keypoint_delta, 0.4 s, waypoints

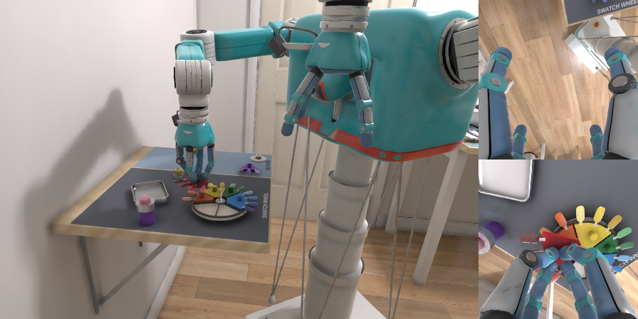R -88 296 625, 0 100 0, 98 0 -18, 6, tips 0 -8 124, 10 0 122, 0 12 124, -10 0 123. L 138 118 442, 1 100 1, -41 0 91, 126, tips 0 73 123, 73 0 123, 0 -73 123, -73 0 123. Base. Camera 383, 1 38 93, 100 -3 0

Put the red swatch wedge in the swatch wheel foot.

R526506465506500502492500496t500513493i485500491m500480489r517500490 L500500500 B500500500
